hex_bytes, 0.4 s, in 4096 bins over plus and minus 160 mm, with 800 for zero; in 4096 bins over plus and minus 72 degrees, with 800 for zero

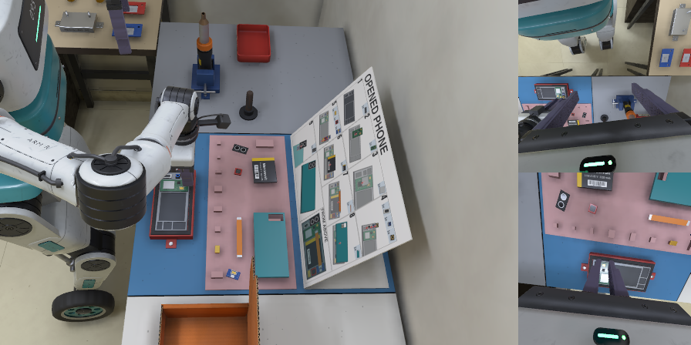R -106 926 575, 0 100 0, 3 0 -100, 18. L -251 696 816, 0 100 0, -17 0 98, 128. Base. Camera 981, 6 84 54, 100 -7 0

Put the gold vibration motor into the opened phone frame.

9A5C547E3800800800DC0800800800800800800000800800800
